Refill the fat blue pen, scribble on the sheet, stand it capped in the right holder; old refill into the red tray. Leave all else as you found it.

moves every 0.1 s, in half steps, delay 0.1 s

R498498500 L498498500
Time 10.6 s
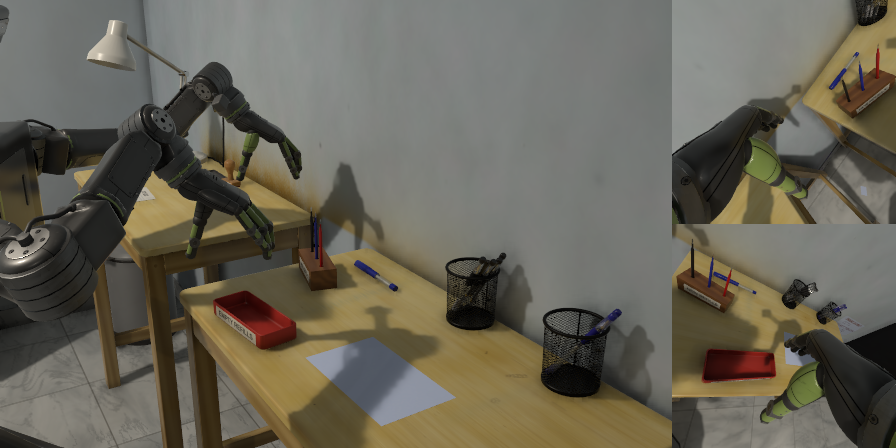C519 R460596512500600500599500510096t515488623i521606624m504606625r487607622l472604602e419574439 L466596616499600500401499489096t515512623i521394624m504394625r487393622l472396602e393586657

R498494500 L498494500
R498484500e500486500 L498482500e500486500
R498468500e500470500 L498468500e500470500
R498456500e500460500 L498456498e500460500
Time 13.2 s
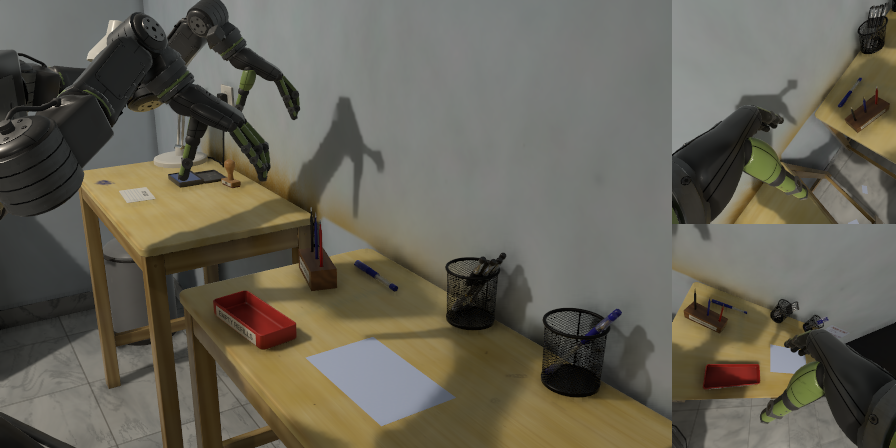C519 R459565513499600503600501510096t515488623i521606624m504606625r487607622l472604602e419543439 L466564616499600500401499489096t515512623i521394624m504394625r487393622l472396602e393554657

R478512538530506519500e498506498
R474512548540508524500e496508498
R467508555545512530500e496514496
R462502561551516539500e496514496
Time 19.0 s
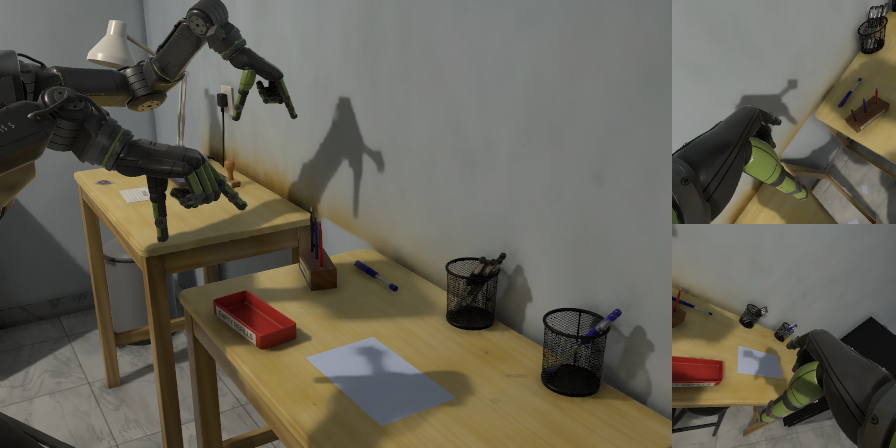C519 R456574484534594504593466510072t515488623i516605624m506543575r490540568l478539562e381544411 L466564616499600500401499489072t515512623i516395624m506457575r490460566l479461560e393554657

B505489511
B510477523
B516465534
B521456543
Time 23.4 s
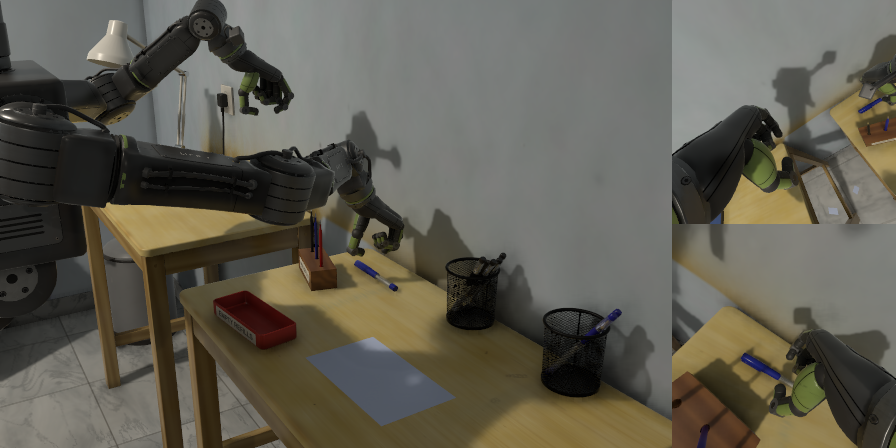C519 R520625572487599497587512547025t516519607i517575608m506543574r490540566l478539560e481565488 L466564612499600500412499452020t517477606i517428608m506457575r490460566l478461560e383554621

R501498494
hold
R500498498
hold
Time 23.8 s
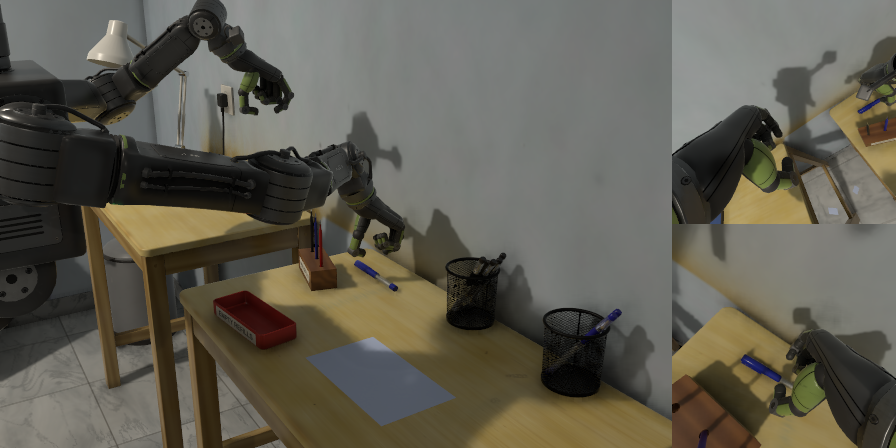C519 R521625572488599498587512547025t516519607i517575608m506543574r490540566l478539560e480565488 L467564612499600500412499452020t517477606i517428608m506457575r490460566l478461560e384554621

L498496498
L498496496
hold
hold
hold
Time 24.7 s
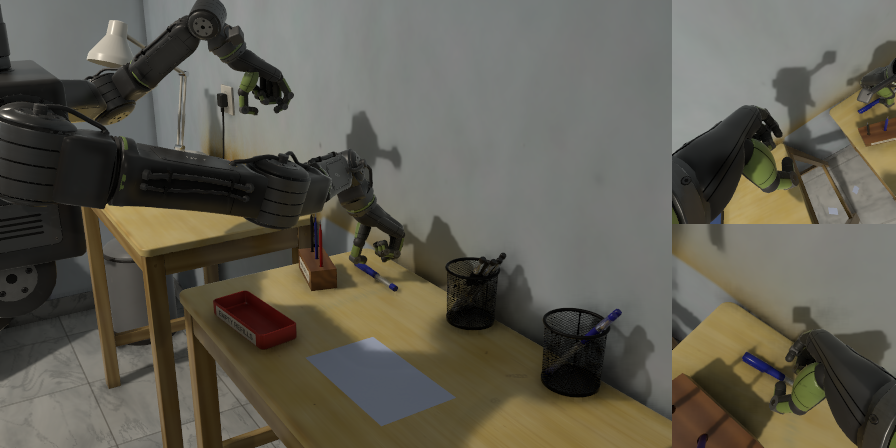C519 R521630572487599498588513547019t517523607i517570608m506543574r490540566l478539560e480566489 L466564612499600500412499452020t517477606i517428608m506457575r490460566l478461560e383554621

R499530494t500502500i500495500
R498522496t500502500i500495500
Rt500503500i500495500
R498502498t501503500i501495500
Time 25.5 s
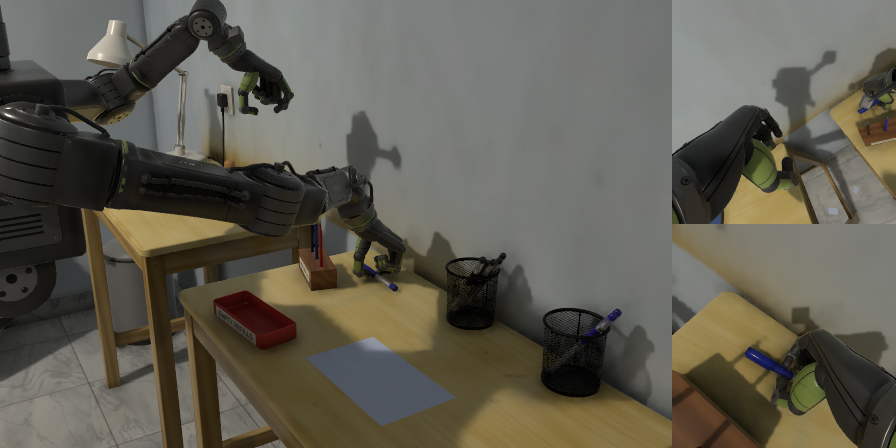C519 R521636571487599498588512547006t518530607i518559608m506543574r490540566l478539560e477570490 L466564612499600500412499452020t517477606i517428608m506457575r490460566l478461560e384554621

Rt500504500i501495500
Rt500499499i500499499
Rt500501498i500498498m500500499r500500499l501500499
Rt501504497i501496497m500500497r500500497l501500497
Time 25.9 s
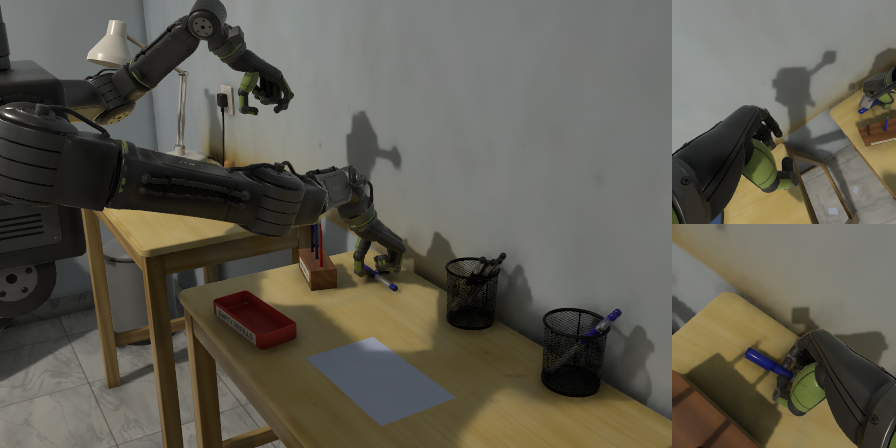C519 R521636571487599498588512547003t517531607i519556608m506543574r490540566l478539560e477570490 L466564612499600500412499452020t517477606i517428608m506457575r490460566l478461560e384554621

R498498496t501506497i501495498
R498492496500498500500m500500497r500500497
R497480494i501494498m500500497r500500497l501500497 L499498494
R493450487508498505500t500504499m500500497e527480464 L502498482500504500500
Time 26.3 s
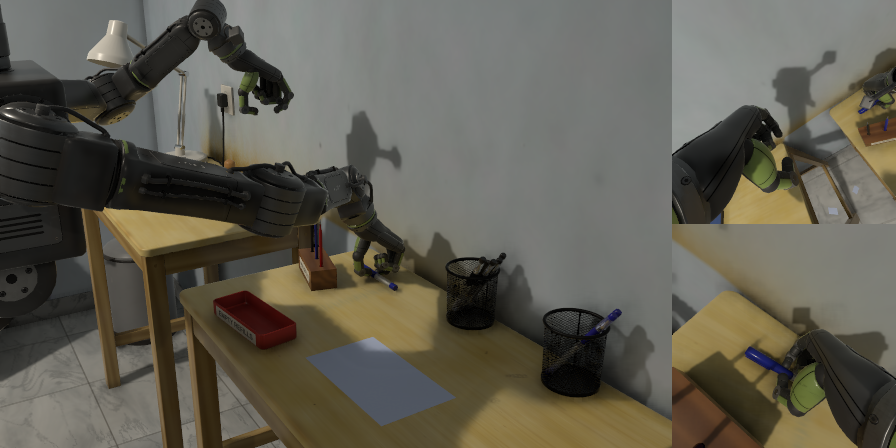C519 R521635571487599497587513547001t518534605i519557608m506543571r490540563l479539557e478570490 L466564612499600500412499452020t517477606i517428608m506457575r490460566l478461560e384554621

R486428477517498510500i501493497m500500497r500500497e544478436 L505502466500510500500
R476434458530498519500m500500497r500501497l500500498 L510506437500518498500
R465452445543498530500 L512510413500526498500
R462460438549496535500m500500497r500501497l500501498 L515512403500528498500
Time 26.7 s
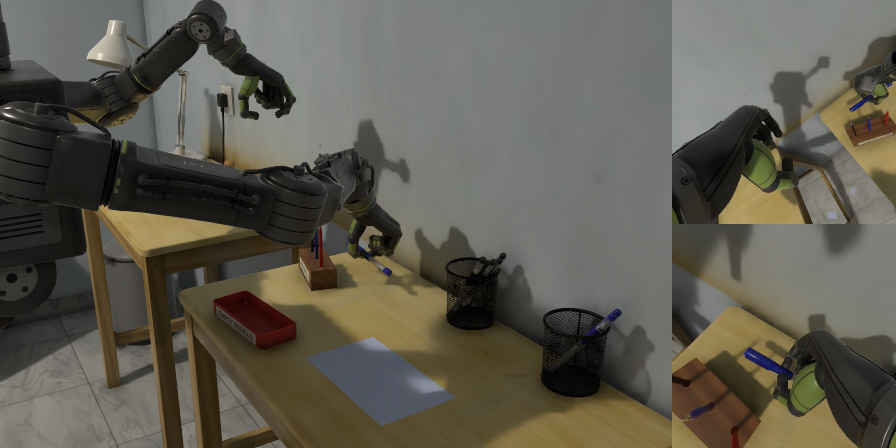C519 R516623566478597513585513551001t518534606i519556608m506543567r490540559l479539554e486567475 L468565603500600500408500461020t517477606i517428608m506457575r490460566l478461560e385555621

R460460438551496533500 L515514403500528498500
R457460440551496533500 L515514405500528496500
R457462440551496535500m500501498r500501499l500501499e482532386 L515512405500530496500
R457462440551496535500 L515512405500530498500
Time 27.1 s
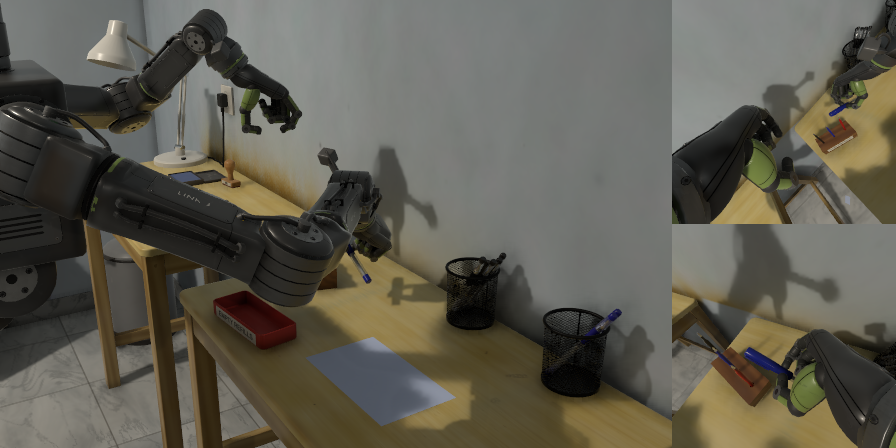C519 R507615554456578545581512558001t518534606i519556608m506543564r490541557l479540552e487575447 L472568582502600500402502481020t517477606i517428608m506457575r490460566l478461560e393558617

R459460440551496533500 L515512403500528498500
R459460442551496533500m500501499r499501499l500501499 L515512405500528498500
R459462442553496533500 L515514405500528498500
R459462442553496533500 L515514407498528496500
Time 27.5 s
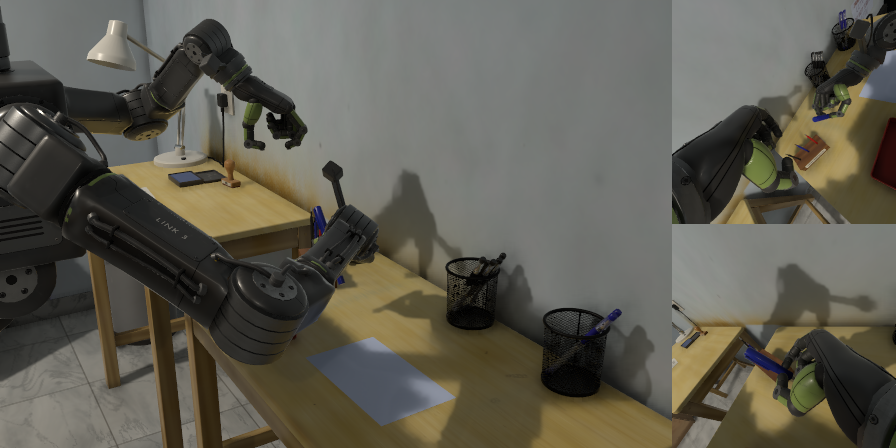C519 R497606543439544566576508564001t518534606i518556608m506545563r490542556l478542551e480582427 L475571561503600500400503503020t517477606i517428608m506457575r490460566l478461560e403561612

R459462444551496533500 L515514407498528496500e541506468
R463466448545496530500 L519514407500526498500e548502460
R470470457538498526500 L528512410500522498500
R482482474525498516500 L548514414
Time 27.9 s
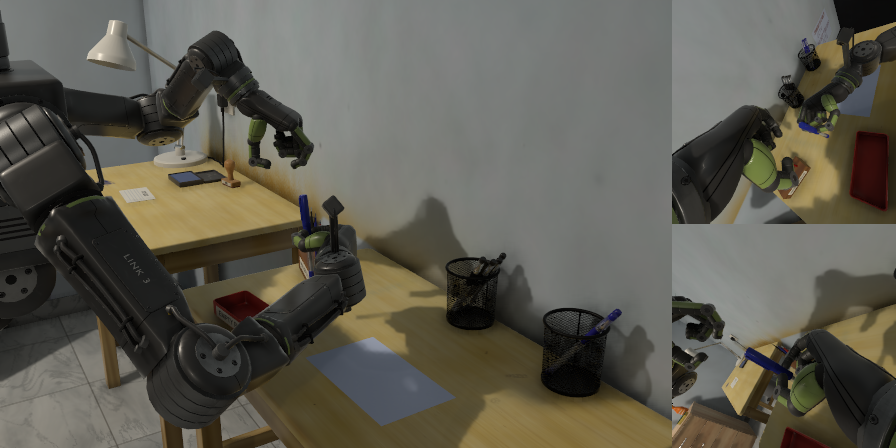C519 R489597532432505573573502568002t518534606i518556608m506545562r490542556l478542551e464596417 L480575541505600499403505523020t517477606i517428608m506457575r490460566l478461560e413562604

L559514423
L540510454
L513502487500500498500
hold
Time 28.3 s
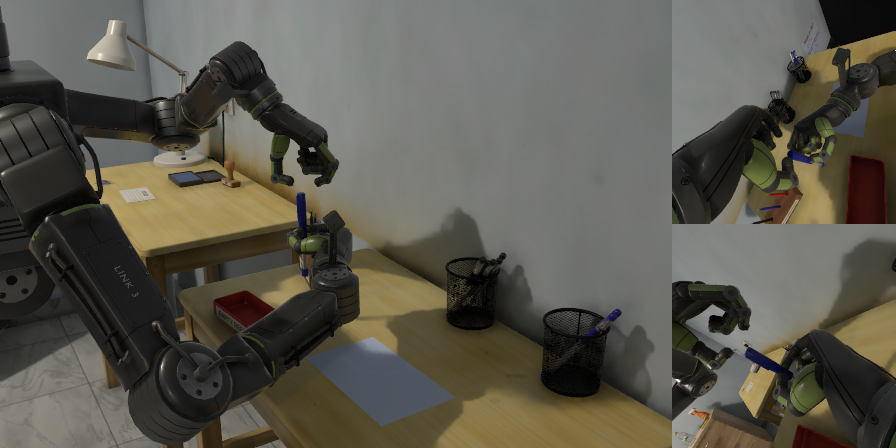C519 R488595529431496573573500569002t518534606i518556608m506545562r490542556l478542551e459600416 L490578528505600499404505526020t517477606i517428608m506457575r490460566l478461560e424563592

hold
hold
hold
R498498500t500503498i502493495r500501500
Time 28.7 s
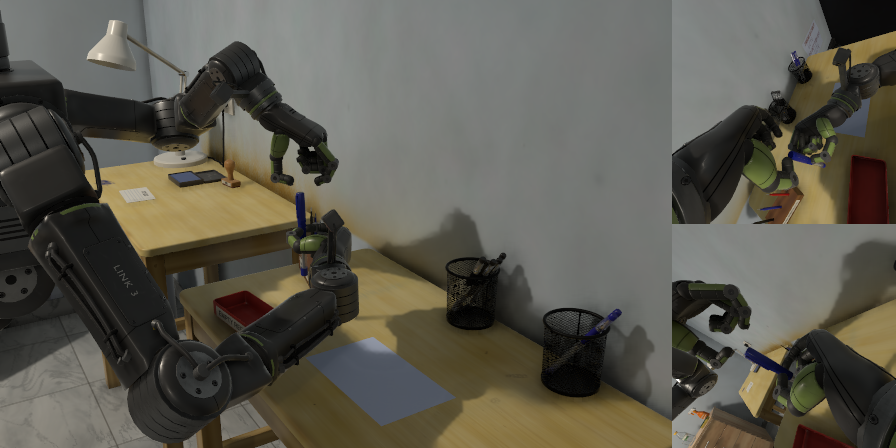C519 R487595530431496573573500569002t518534606i518556608m506545562r490542556l478542551e459600416 L489577528506600499404506526020t517477606i517428608m506457575r490460566l478461560e424563592

R496496500 L498498500
hold
hold
hold
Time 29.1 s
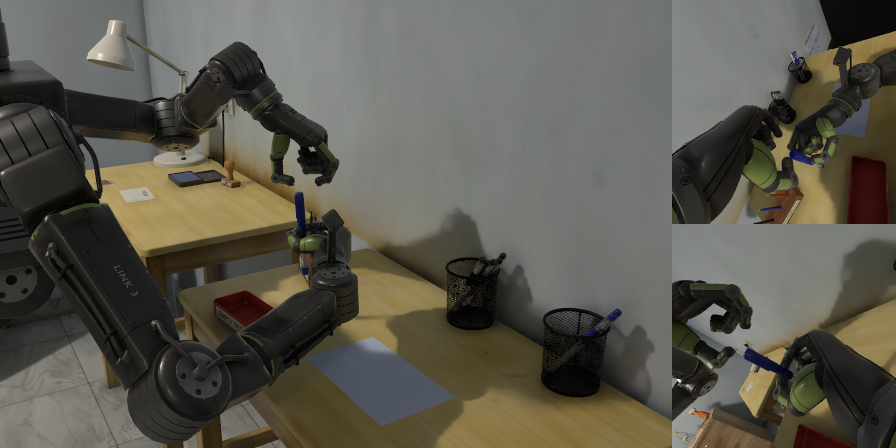C519 R487595529431496573573500569002t518534606i520556608m506545562r490543556l478542551e459600416 L489577528506600499404506526020t517477606i517428608m506457575r490460566l478461560e424563592

L488512501500500496500t501495500i501505500
L482528500501500492500
L486532503i501505500
L494528501t500498500i500505500
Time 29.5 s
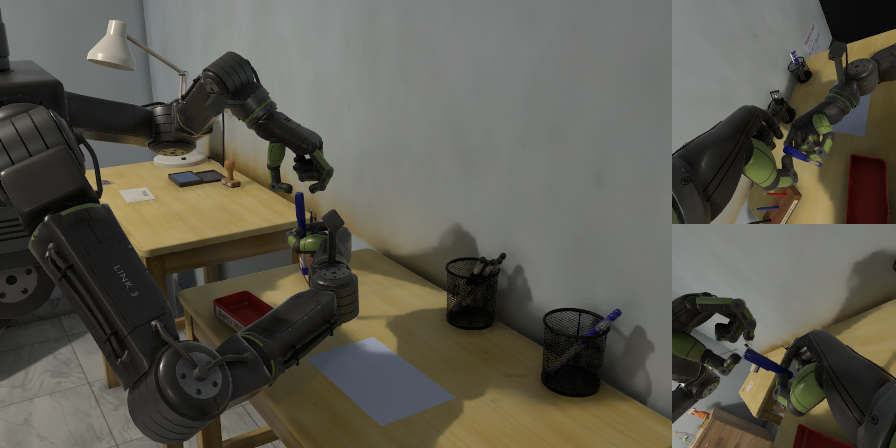C519 R487595529431496573573500569002t518534606i520556608m506545562r490543556l478542551e459600416 L487582528509600499404509526014t518474606i518433608m506457575r490460566l478461560e422565593

L498526500i500505500
L500524500t499503500i500505500
L500514502i501505500
Li501505500
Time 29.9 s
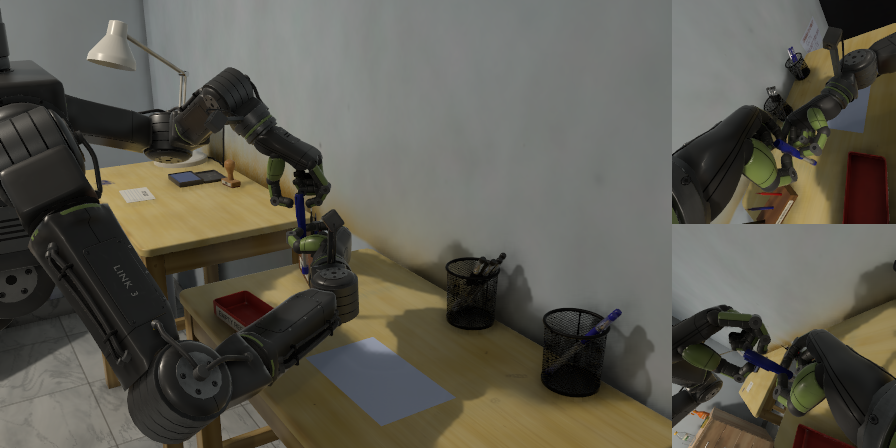C519 R487595529431496573573500569002t518534606i520556608m506545562r490543556l478542551e459600416 L488587528509600499404509526011t517474606i518438608m506457575r490460566l478461560e420569594

Lt500502500i501505500
Li500505500
Li500505500
Lt500497499i500502498m500500499
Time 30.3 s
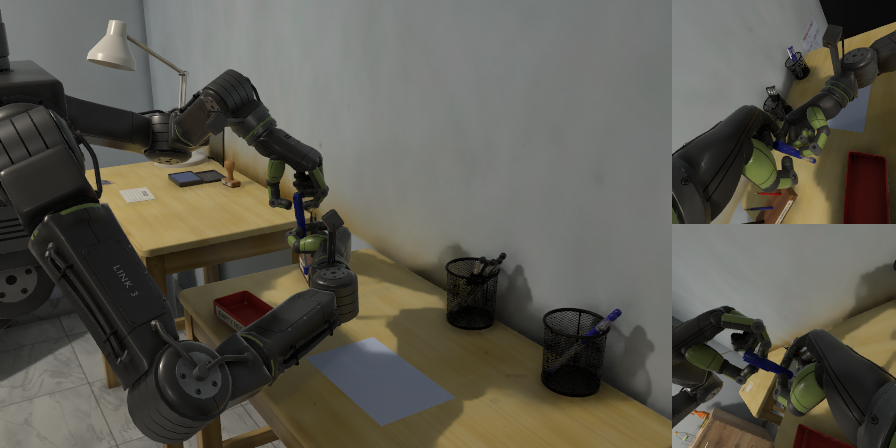C519 R487595529431496573573500569002t518534606i520556608m506545562r490543556l478542551e459600416 L488587528509600499404509526011t517476606i519443608m506457575r490460566l478461560e420570594

Lt501493498i501504496m500500497r500500498l501500498
Lt501489497i502507495r500500497l501500497
Lt501491497i502507496m500500497r500500497
Lt501491497i502510496m500500497r500500497l501500497
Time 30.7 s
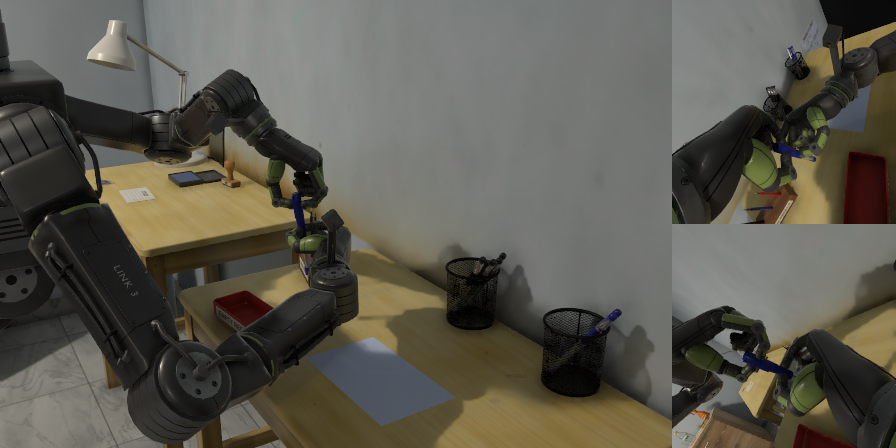C519 R487595529431496573573500569002t518534606i520556608m506545562r490543556l478542551e459600416 L488587528509600499404509526004t518470606i520445607m506457572r490460564l479461558e420570594

Lt500492496i501512494m500500497r500500497
Lt500493496m500500497l500500498
Rt501506497i501491494m500500501l500500501 Lt500491495i500516490m500500497r500500497l500500498
Rt502514492i502484488m500499502r500499501l501499501 Lt502483489i503523482m500500497l500500498
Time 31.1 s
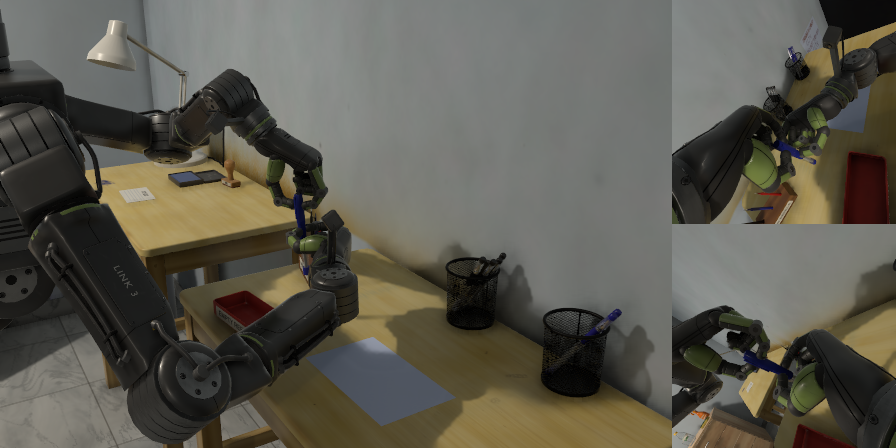C519 R487595529431496573573500569002t518534606i520556608m506545562r490543556l478542551e459600416 L488587528509600499404509526002t518467606i520444609m506456569r490460561l479461555e420570594

Rt503523486i504477481 L498498502t503478485i505526478m500500497r500499497l500499498
Rt504524485i505476480 Lt503477484i506528476m500500497l500499498
Rt504525484i505475479m500501499r500501499l500501500 L496496502t503476483m500500497
Rl500501499 Lm500499498r500499499l500499499
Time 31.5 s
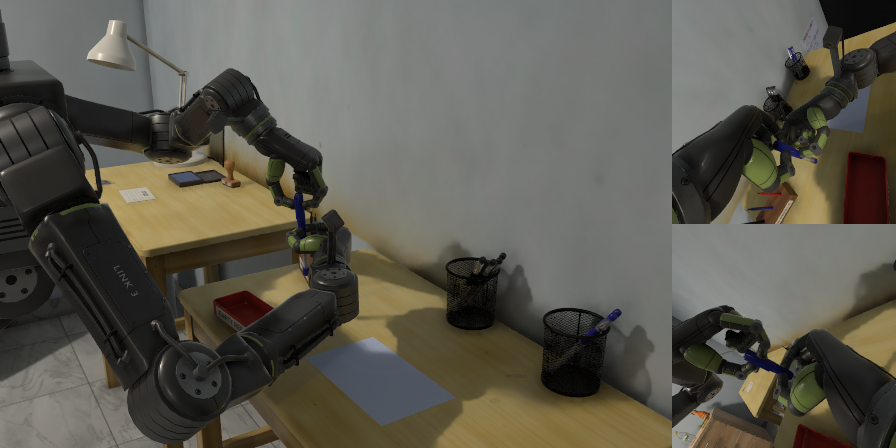C519 R487595529431496572573500569001t518534606i519556608m506544564r490542557l479541552e459600416 L488587528509600499404509526002t518467607i519444609m506456565r490459558l479460552e420570594

hold
L498496500
Li507529475r499499499l500499499
hold
hold
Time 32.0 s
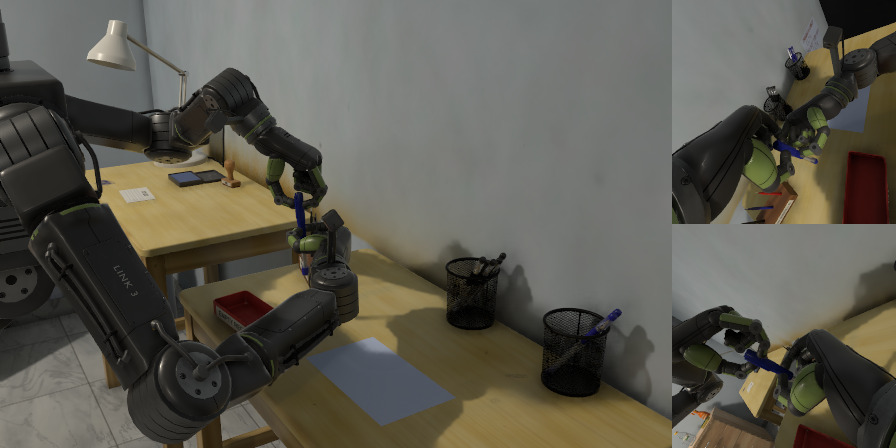C519 R487595529431496573573500569001t518534606i519556608m506545563r490543556l478542551e459600416 L488587528509600499404509526002t517466607i519443610m506455563r490458556l478458551e420569594

L498494500
hold
L496490502
L496488502
L498484500
L498482500
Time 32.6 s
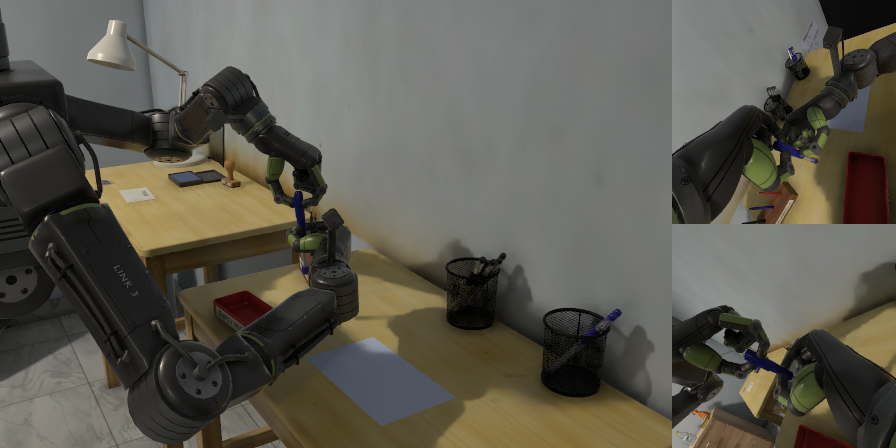C519 R487595529431496572572500569001t518534606i519556608m506545563r490543556l478542551e459600416 L487586528509600499404509526002t517466607i519443610m506455563r490458556l478458551e420569594

L496478500t503477483i507529473m500500499r500499499
L496476500
L496474500
L496468500
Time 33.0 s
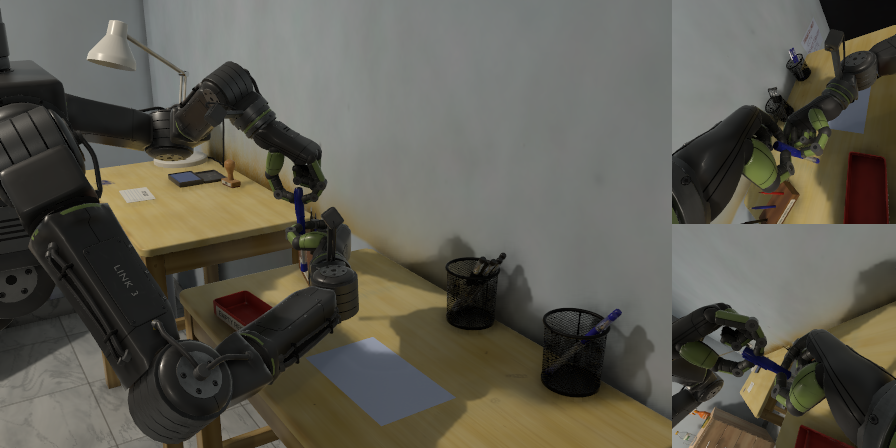C519 R487594529431496572572499569001t520534607i519555608m506545563r490543556l478542551e459600416 L487584528508600500404508526002t517466608i518443610m506455563r490457556l478458551e421568594

L494454499
L494448499
L494462499
L496484502
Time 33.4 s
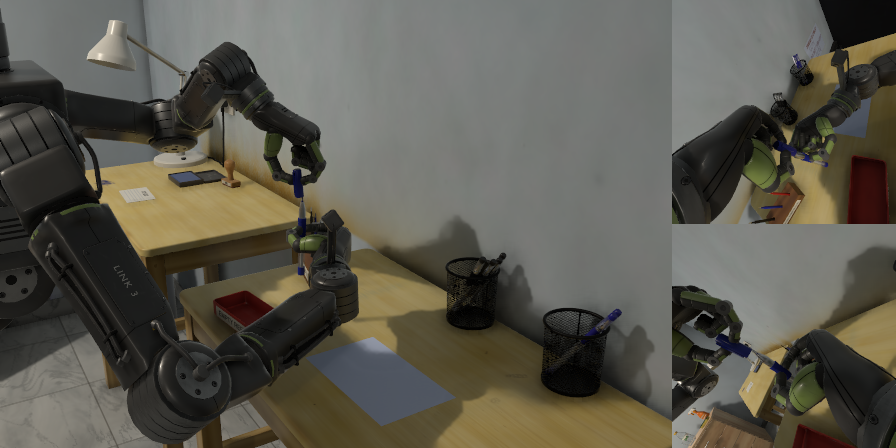C519 R487595529431496573573500569001t521535606i519555608m506545563r490543556l478542551e459600416 L487575528509600499404509526002t517466607i519443610m506455562r490457556l478458551e423563593

hold
hold
hold
hold
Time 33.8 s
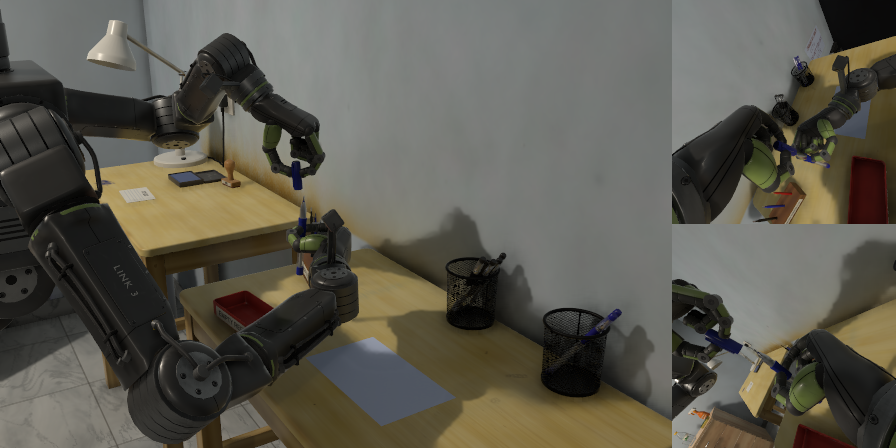C519 R487595529431496573573500569001t521535606i519555608m506545563r490543556l478542551e459600416 L487573528509600499404509526002t517466607i519443610m506455562r490457556l478458551e423562593

hold
R496498502 L498500502
hold
Rt500524484i506476478 L496498502
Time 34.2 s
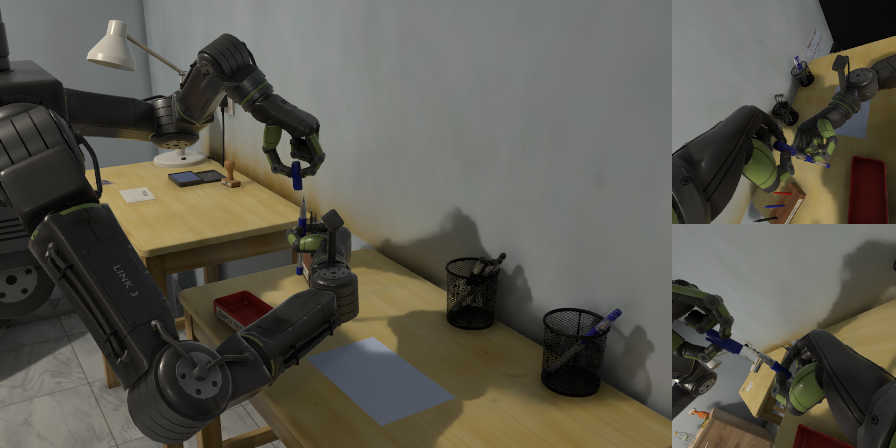C519 R487595529431496573573500569001t521535606i519555608m506545563r490543556l478542551e459600416 L487573528509600499404509526002t517466607i519443610m506455562r490457556l478458551e423562593

hold
hold
Rt499521487i505478481m500500499 L476498544t502481487i506526477
R498498500t498517491i504481485r500500499 L456504586500504500500t501485491i505523482
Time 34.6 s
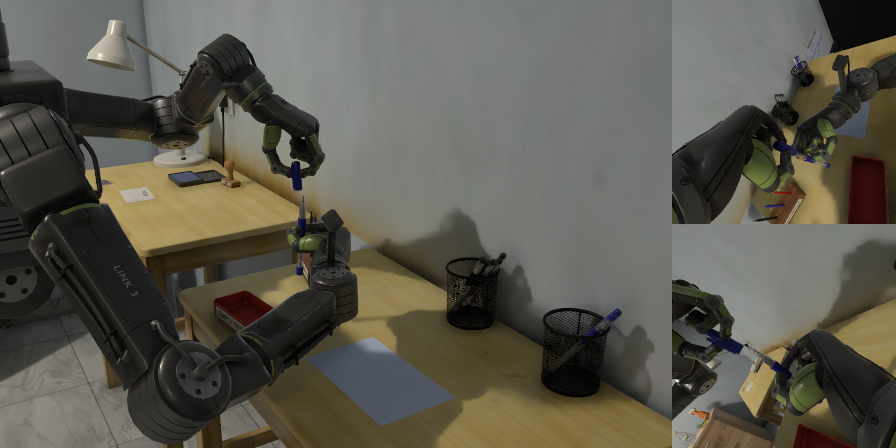C519 R487595529431496573573500569001t521535606i519555608m506545563r490543556l478542551e459600416 L487574528509600499404509526002t517466607i519443610m506455562r490457556l478458551e423562593

R497496494502498498500t498513494i504484488 L454528590500516500500t501489493i504521485
R495496486504496496500t498511494i503485489 L462556569500530502500t501491494i504519486e421534553
R496498476506494497500t498510495i503487490 L474584546500544504500t501492495i504517488e426540539
R499498472507492495500t498509496i503488491 L483602533500554504500t500492495i503516488e438544522
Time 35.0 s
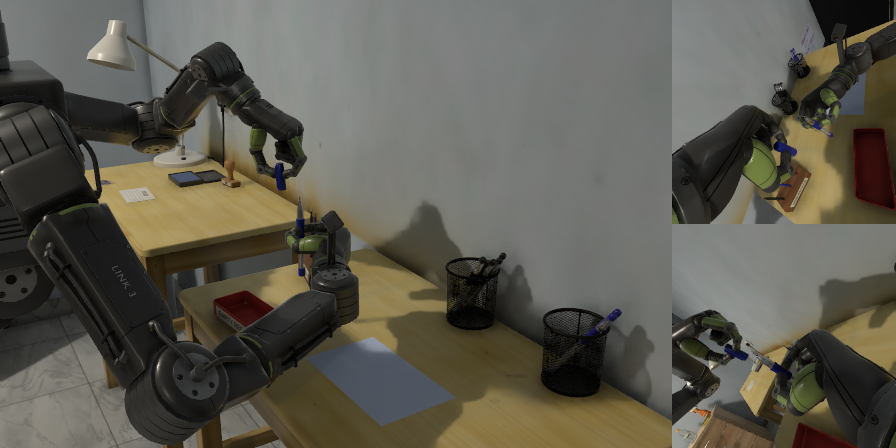C519 R487595528430496572572498570001t519534607i519555608m506545562r490543556l478542551e458600416 L478580545508600498407508537003t517467608i519444610m506455562r490457556l478458551e408568606

R499500470507492495500t498508496 L485610529502558504500t500493495i503515489
R497498470509492495500i503489492 L485610529502558504500t500493496i503514490
R497498470509490495500t499508497 L483612529500560504500t500494496
R497498472509492495500t499507497 L483610527500556504500
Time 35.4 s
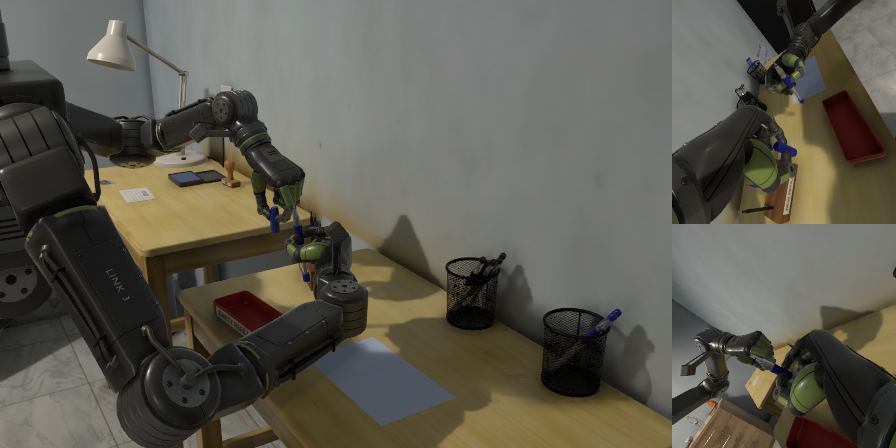C519 R486595521426495567568492573002t518534607i519555608m506545562r490543555l478542551e456601414 L475603551503600496430505571003t517468608i519445609m506455562r490457555l478458551e397576609

R496498478506494497500 L488610519500542502500
R497498488 L493606509502526500500i502513491
R498498496i502490493 L496570504
R498498498500498500500 L498528502
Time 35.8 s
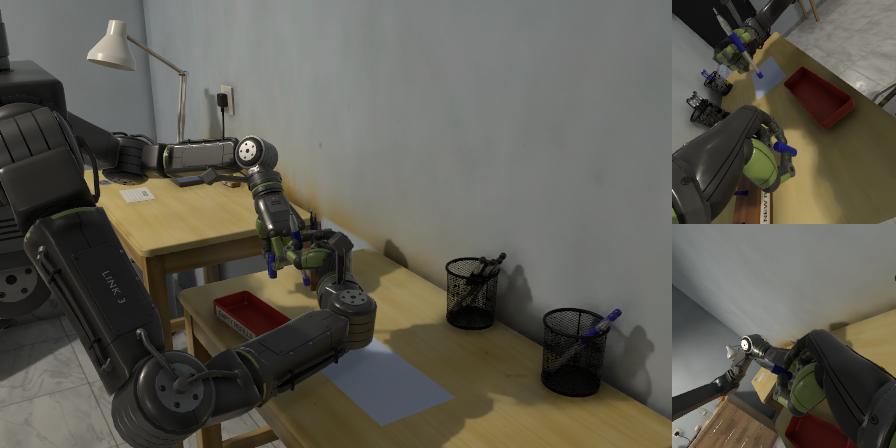C519 R486595517423494564564487576002t517533607i519555608m506545562r490543555l478542551e455602414 L472627555499600495455504589003t517468608i519445609m506455562r490457555l478458551e395584605

L498508500t500495497
L498508500
R498498502
hold
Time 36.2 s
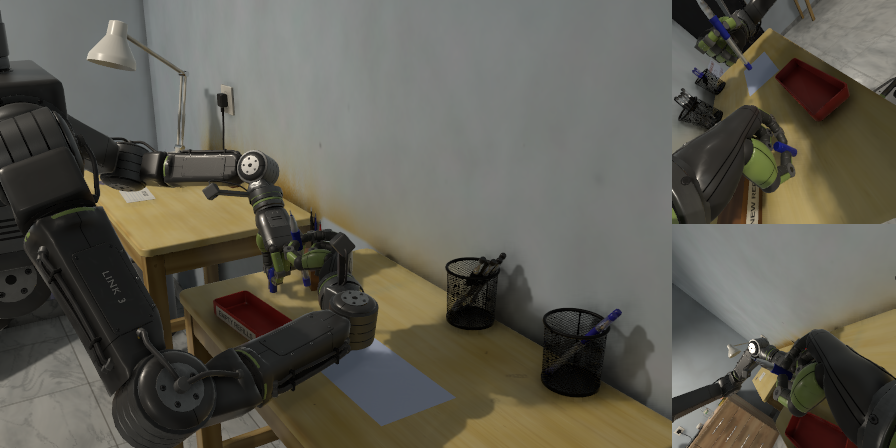C519 R486595516423494563563487576002t517533607i519555608m506545562r490543555l478542551e455601414 L472632555499600496456504590003t517468608i520445609m506455562r490457555l478458551e394586604

hold
hold
hold
hold
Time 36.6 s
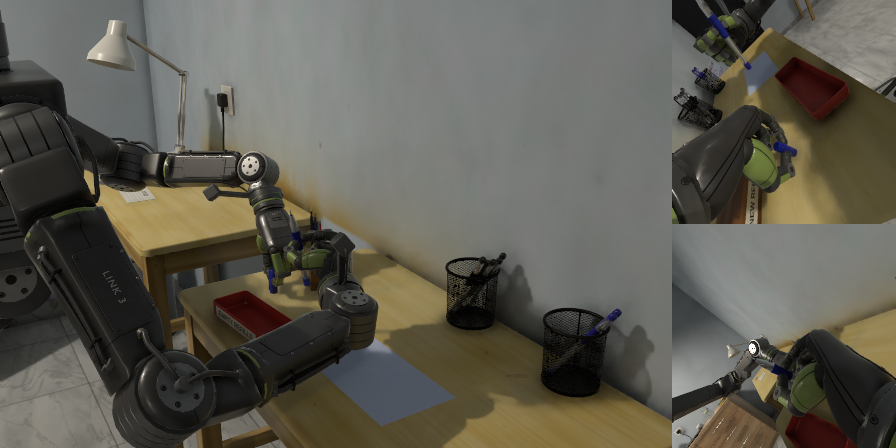C519 R486595516423494563563487576002t517533607i519555608m506545562r490543555l478542551e455602414 L472632555499600496456504590003t517468608i520445609m506455562r490457555l478458551e394586604

L498496500
hold
hold
hold
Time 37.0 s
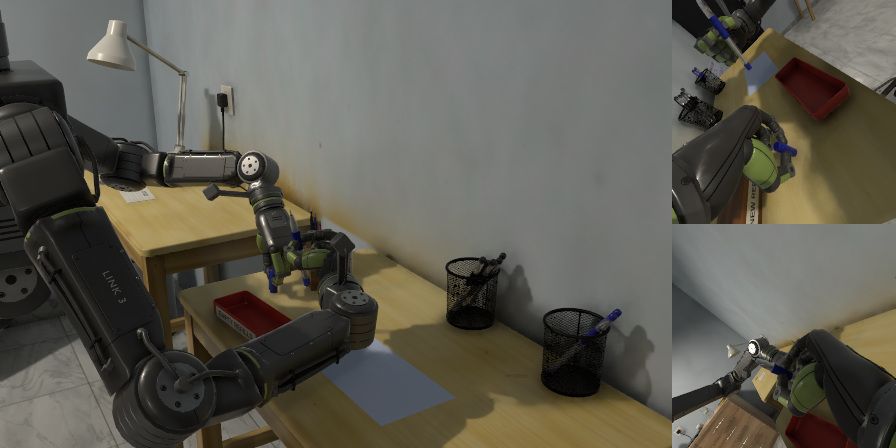C519 R486595516423494563563487576002t517533607i519555608m506545562r490543555l478542551e455602414 L472632555499600496456504590003t517468608i520445609m506455562r490457555l478458551e394586604

Lt500497498i501507496
L498496500t499500500i500501500
L498494500t500502500i500498500
L498488500t500505500i499496500
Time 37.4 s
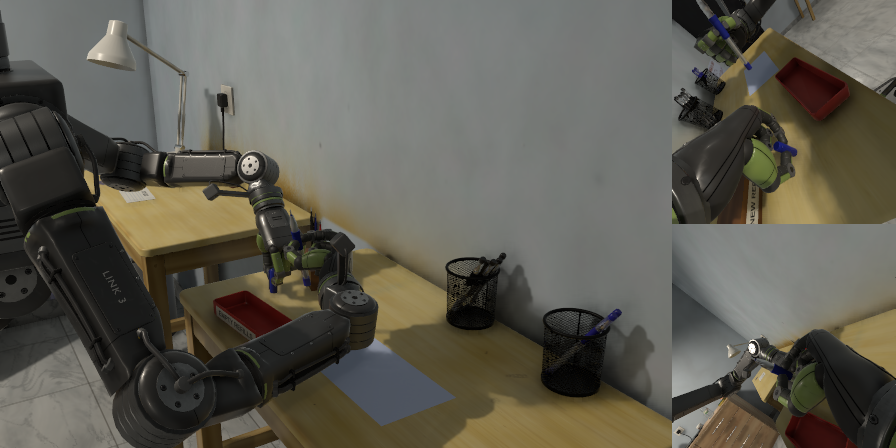C519 R486595516423494563563487576002t517533607i519555608m506545562r490543555l478542551e455602414 L472632555499600496456504590003t517468608i520444609m506455562r490457555l478458551e394586604

L498470500t500510499i499487499m500501503r500501502l500501501
R498498504 L498450502498504500500t500513499i498484498m500501507r500502506l501503503
R494498522 L496426504498516498500t500505499i498489499m500502507r500501504l500501504
R488498541 L491406505497532494500t500499499i498496499m500501507r500502504l501501503
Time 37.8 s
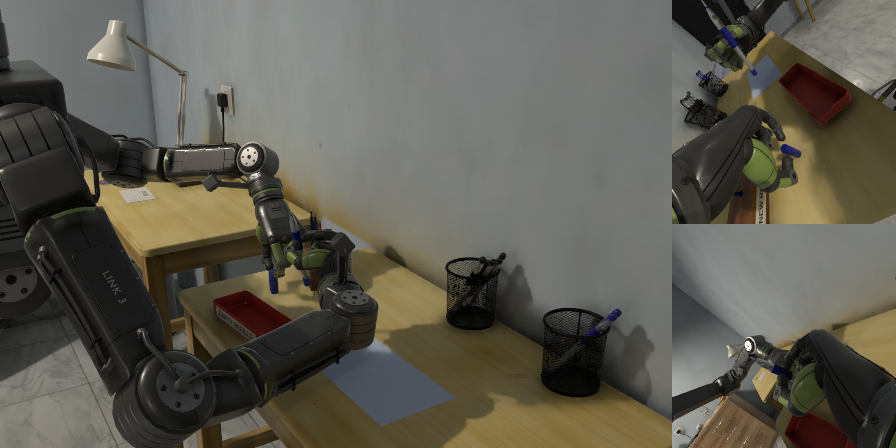C519 R486595517423494563563487576002t517533607i519555608m506545562r490543555l478542551e455602414 L472626555499600495457504590018t517478607i519433609m506456565r490459558l478459552e395584605

R485496559 L489400509496546496500m500500505r500501505l501501505
R484496569 L489402509498554500500i500501500m500499504
R485498573e516510548 L489402507500556500500i500501500r500499503l500500504
R485500571e516508548 L489402507500556500500r500500502l500500502
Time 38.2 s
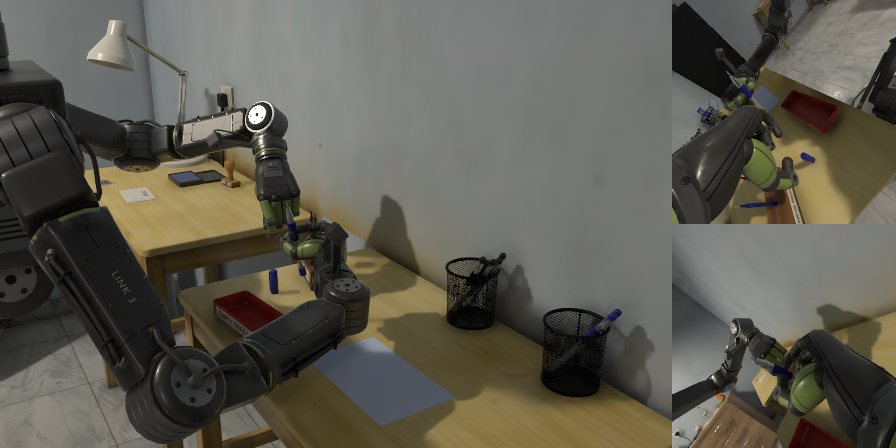C519 R484595528423494563563487576002t517533607i519555608m506545562r490543555l478542551e457604422 L471606557500600493486507599019t517477607i517429608m506457573r490460564l479461557e402575606

R483498571e513508551 L489402507500558500500
R484498569e509508551 L491406505500556500500r500500501e554426481
R485498557 L505424488500546500500e552418479
R488498539 L523448470502532502500e553430465
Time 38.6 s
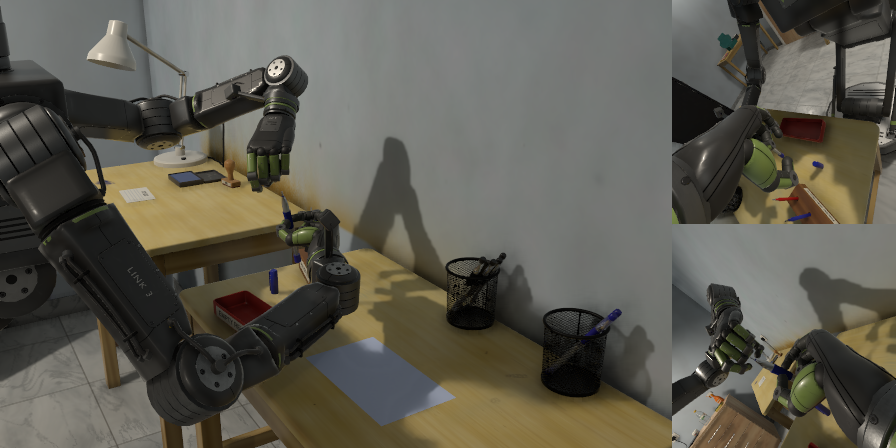C519 R481595544423494563563487577002t517533607i519555608m506545562r490543555l478542551e460606433 L469585559498600493528507596019t517477606i517430608m506456574r490460566l479461559e413562603

R494498520 L547476446502516502500e559450445
L560496433e558460437
L541502452e534472459
L512500483
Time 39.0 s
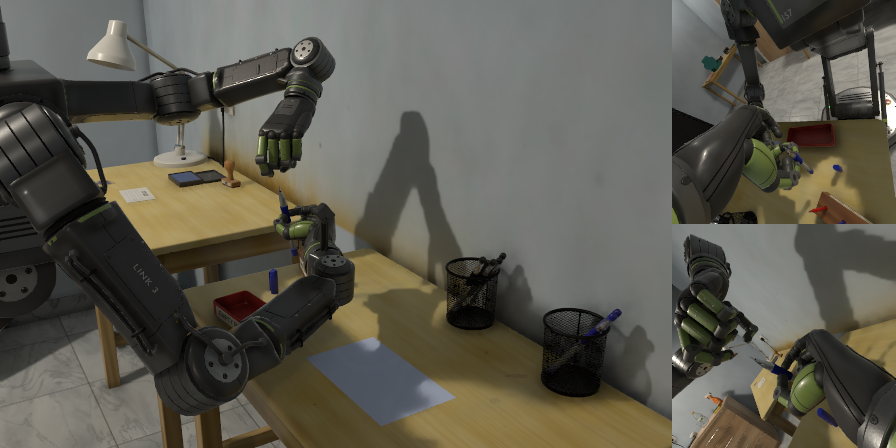C519 R480595549423494563563487576002t517533607i519555608m506545562r490543555l478542551e461607437 L478579549496600494542507591019t517477606i517430608m506456574r490460566l479461559e425550593

hold
hold
hold
hold
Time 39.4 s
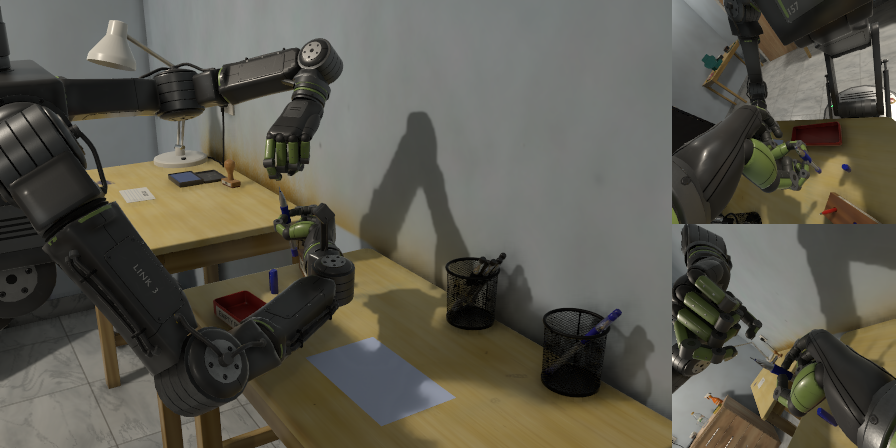C519 R479595549423494563563487576002t517533607i519555608m506545562r490543555l478542551e461607437 L480579547496600494542507591019t517477606i517430608m506456574r490460566l479461559e427548592

R500498498
L498498500
hold
hold
